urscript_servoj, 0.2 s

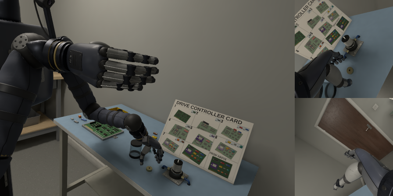R joints 40 22 -24 143 -5 -89 123, 522 -144 532, 80 60 2, 60 -80 -2, 96, tips 15 -12 123, 21 106 124, 4 106 125, -13 107 122, -28 104 102. L joints 19 17 -30 97 -9 -89 63, 548 209 49, 0 0 -100, -81 -58 0, 69, tips 15 -5 124, 21 -89 126, 4 -89 125, -13 -89 121, -27 -88 109. Torso joints 837. Camera 615 -510 567, -16 94 -29, 97 21 14
servoj([0.6944, 0.3782, -0.4140, 2.4953, -0.0955, -1.5601, 2.1521]) # right
rq_move(0) # right
set_thumb([0.015, -0.012, 0.123]) # right
set_index([0.021, 0.106, 0.124]) # right
set_middle([0.004, 0.106, 0.125]) # right
set_ring([-0.013, 0.107, 0.122]) # right
set_little([-0.028, 0.104, 0.102]) # right
servoj([0.3357, 0.3030, -0.5242, 1.6934, -0.1517, -1.5502, 1.1021]) # left
rq_move(72) # left
set_thumb([0.015, -0.005, 0.124]) # left
set_index([0.021, -0.089, 0.126]) # left
set_middle([0.004, -0.089, 0.125]) # left
set_ring([-0.013, -0.089, 0.121]) # left
set_little([-0.027, -0.088, 0.109]) # left
set_torso([0.837])

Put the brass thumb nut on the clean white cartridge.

servoj([0.3317, 0.3018, -0.5256, 1.6825, -0.1549, -1.5369, 1.1069]) # left
rq_move(78) # left
set_thumb([0.015, -0.010, 0.124]) # left
set_index([0.021, -0.085, 0.126]) # left
set_middle([0.004, -0.085, 0.125]) # left
set_ring([-0.013, -0.085, 0.121]) # left
set_little([-0.028, -0.087, 0.109]) # left
